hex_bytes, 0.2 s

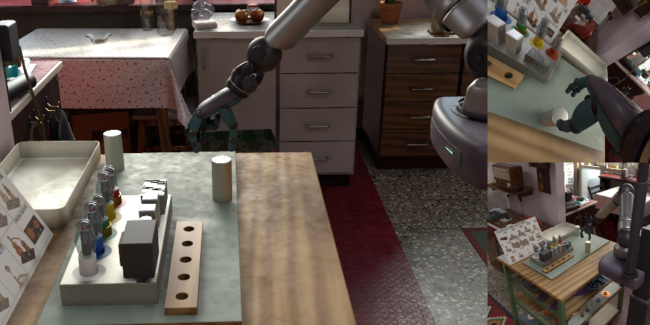R -73 550 1410, 0 100 0, -100 0 5, 62, tips 15 8 124, 24 84 125, 6 85 125, -10 40 66, -22 39 59. Base. Camera 703, 0 39 92, 100 1 0

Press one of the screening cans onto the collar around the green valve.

7CD7A58868017FD80F5BA800800800800800800800800800800800800800800800800800800
